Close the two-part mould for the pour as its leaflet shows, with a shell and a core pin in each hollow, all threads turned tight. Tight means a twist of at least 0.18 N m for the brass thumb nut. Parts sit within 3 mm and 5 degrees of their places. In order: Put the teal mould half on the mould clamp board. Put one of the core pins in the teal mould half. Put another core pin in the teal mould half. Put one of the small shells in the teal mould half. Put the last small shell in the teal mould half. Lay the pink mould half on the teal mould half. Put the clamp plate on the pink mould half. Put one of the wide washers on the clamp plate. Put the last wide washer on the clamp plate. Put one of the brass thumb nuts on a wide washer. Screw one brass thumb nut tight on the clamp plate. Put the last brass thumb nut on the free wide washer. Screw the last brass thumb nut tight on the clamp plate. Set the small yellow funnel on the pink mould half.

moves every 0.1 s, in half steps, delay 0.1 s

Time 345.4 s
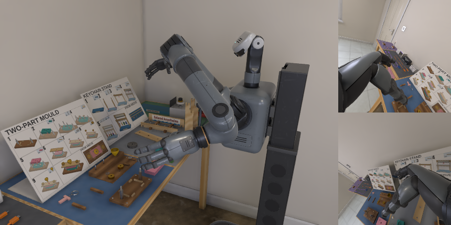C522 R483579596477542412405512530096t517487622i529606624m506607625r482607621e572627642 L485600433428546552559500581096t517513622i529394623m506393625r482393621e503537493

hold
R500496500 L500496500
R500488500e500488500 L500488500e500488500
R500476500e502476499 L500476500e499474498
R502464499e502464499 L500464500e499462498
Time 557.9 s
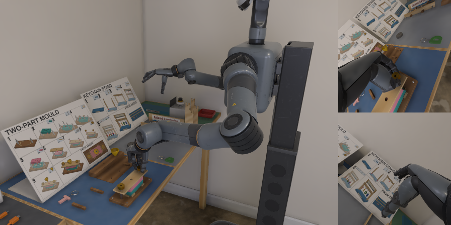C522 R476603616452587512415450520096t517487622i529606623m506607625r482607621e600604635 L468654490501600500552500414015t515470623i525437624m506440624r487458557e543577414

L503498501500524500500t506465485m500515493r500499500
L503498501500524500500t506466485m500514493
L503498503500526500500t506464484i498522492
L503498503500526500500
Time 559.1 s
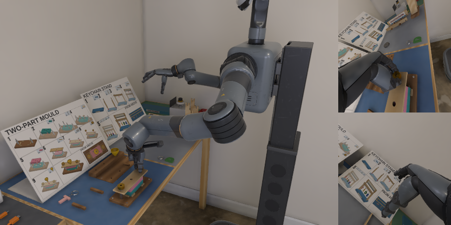C522 R476604616452587512415450520096t517487622i529606623m506607625r482607621e600604635 L468654490500600500520500402015t519470623i525435625m506443623r486457557e534571415

Lt501465484
hold
Lt500479493i499514496m500506497
Lt500498500i500501500m500501500
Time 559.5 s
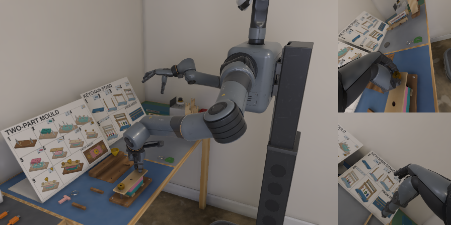C522 R476603616452587512415450520096t517487622i529606623m506607625r482607621e600604635 L468654490500600500519500402016t519471623i525435625m506442624r486457557e533571415

Lt500501500i500499500m500499500
Lt500501500i500498500m500499500
Lt500501499m500498499
Lt500501499i500498499m500498499
Lt499506500i501494500m500489500r500501503
L500500500t498508500i501494500m500486501r500501505
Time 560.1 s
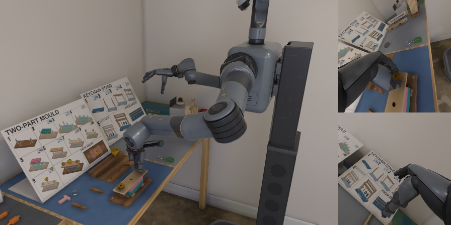C522 R476603616452587512415450520096t517487622i529606623m506607625r482607621e600604635 L468654490500600500519500402022t519474623i525432625m506439623r486457557e533571415

Lt498505501i500497500m500489501r500501505
Lt499501501m500496501r500501505
Lt499499500m500501500r500501505
Lm500501500r500501504
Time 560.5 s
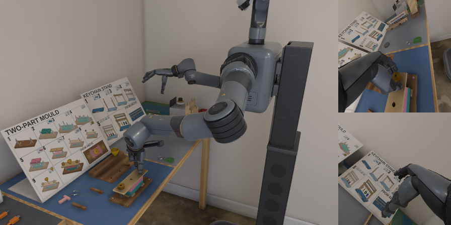C522 R476603616452587512415450520096t517487622i529606623m506607625r482607621e600604635 L468654490500600500519500402036t517480624i526428625m506427624r487459563e533571415

hold
hold
L500486500t500503500i500497500m500498500
L499472503t500507500i501493500m500493500
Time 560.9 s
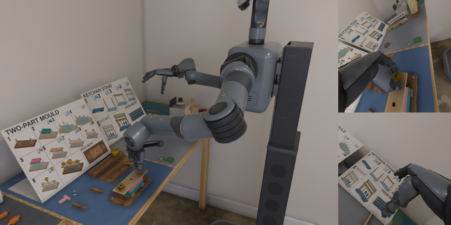C522 R476603616452587512415450520096t517487622i529606623m506607625r482607621e600604635 L468653490500600500519500402035t517479623i526428625m506428624r487459566e534570415

L487468522500496500500
L470470544500492500500
L450480568500486500500
L436494586500480500500
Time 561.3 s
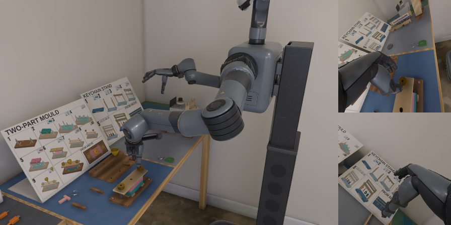C522 R477603616452587512415450520096t517487622i529606623m506607625r482607621e600604635 L463647497500600500523500403048t517485623i526421625m506421624r487459566e527571417

L430500593500478500500
L431500595500478500500
L431498595500478500500
L432500594501480502500
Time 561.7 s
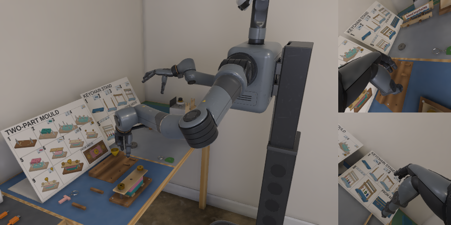C522 R476604616452587512415450520096t517487622i529606623m506607625r482607621e600604635 L450647515501600499537499407048t517485623i526421625m506421624r487459566e516582427

L438508588501482502500
L446518576501482502500
L469530545
L491538515
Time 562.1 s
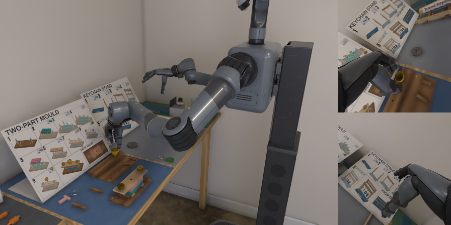C522 R476604616452587512415450520096t517487622i529606623m506607625r482607621e600604635 L435649535501600499551499414048t517485623i526421625m506421624r487459566e504595447

L500528500
hold
hold
hold
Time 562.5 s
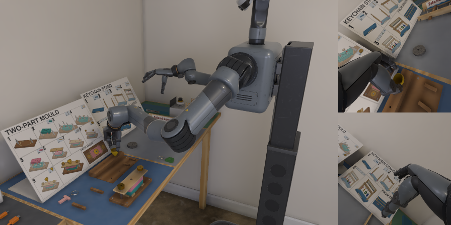C522 R476603616452587512415450520096t517487622i529606623m506607625r482607621e600604635 L435654536500600500551500414048t517485623i526421625m506421624r487459566e505596448

L500502500
L499506498
L499510496501498497500
L499510496
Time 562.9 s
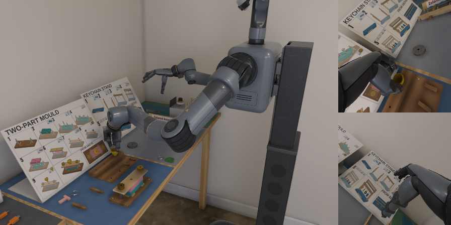C522 R476603616452587512415450520096t517487622i529606623m506607625r482607621e600604635 L435655535500600500551499414048t517485623i526421625m506421624r487459566e505597448

L497510499500498500500
L500510500
L500510500
L499510498
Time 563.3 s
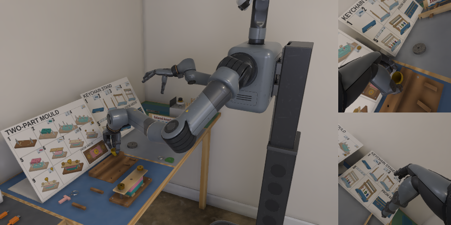C522 R476603616452587512415450520096t517487622i529606623m506607625r482607621e600604635 L434657535501600500552499415048t517485623i526421625m506421624r487459566e505598449

L499510498
L500508500
hold
hold
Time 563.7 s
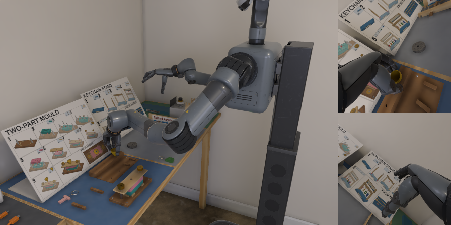C522 R476603616452587512415450520096t517487622i529606623m506607625r482607621e600604635 L434659535501600500552499415048t517485623i526421625m506421624r487459566e505598449

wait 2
Lt500494500i500505500m500504500
Lm500505500
Lt500494500i499505500
Lt500496500i499506500m500504500
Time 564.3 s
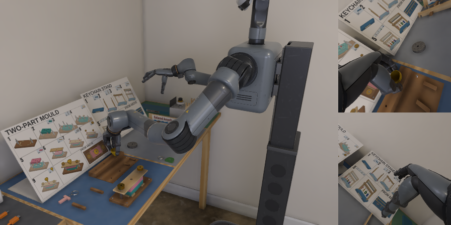C522 R476603616452587512415450520096t517487622i529606623m506607625r482607621e600604635 L434659535501600500552499415039t517481623i526425625m506425624r487459566e505598449

Lt500497500i499506500m500504500
Lt500497500i499506499m500504500
Lt500501500i500501499m500504500
Lm500504500
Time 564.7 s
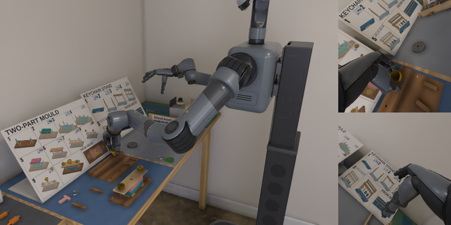C522 R476603616452587512415450520096t517487622i529606623m506607625r482607621e600604635 L434659535501600500552499415033t516479624i526430625m506429624r487459566e505598449

Lm500504500
Li500499500m500502500
Lt501495499i500501500
Lm500500499r500500498
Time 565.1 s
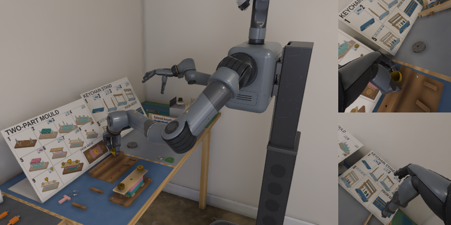C522 R476603616452587512415450520096t517487622i529606623m506607625r482607621e600604635 L434659535501600500552499415034t517480624i526429624m506432625r487459566e505598449

Lr500500497
Lt500496500m500502499
Lr500500497
Li500502500
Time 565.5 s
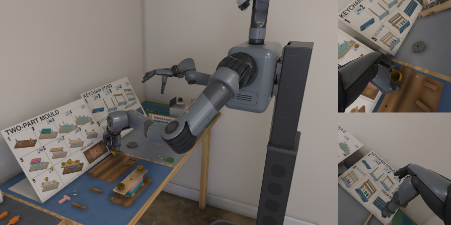C522 R476603616452587512415450520096t517487622i529606623m506607625r482607621e600604635 L434659535501600500552499415032t517479623i526429624m506431624r487459563e505598449

hold
L500496500r500499499
L500490500m500503500
L500484500
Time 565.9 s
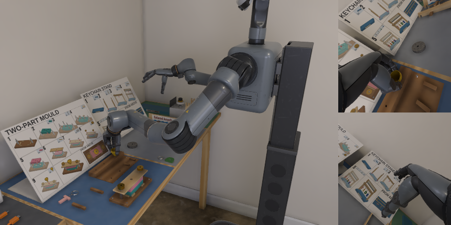C522 R476603616452587512415450520096t517487622i529606623m506607625r482607621e600604635 L434659535501600500552499415032t517479624i526430625m506431624r487459561e505598449

L500480500
L501476497
L502464495
L512458476500498500500
